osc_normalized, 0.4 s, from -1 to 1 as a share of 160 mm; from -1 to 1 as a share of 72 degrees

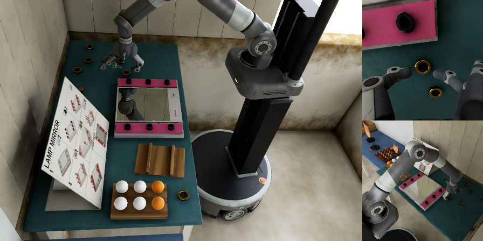R 611 -252 870, 0 0 -100, 95 -30 0, 47, tips 0 -37 158, 30 123 159, 0 34 160, -30 125 157. Base. Camera 731 1059 1923, -23 -64 -73, -97 22 11

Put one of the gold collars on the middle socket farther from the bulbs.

[0.000, 0.002, -0.107, 0.000, 0.000, 0.000, 0.42, 0.000, 0.005, -0.002, 0.000, -0.012, 0.009, 0.000, -0.016, -0.002, 0.000, -0.007, 0.006, 0.000, 0.000, 0.000]
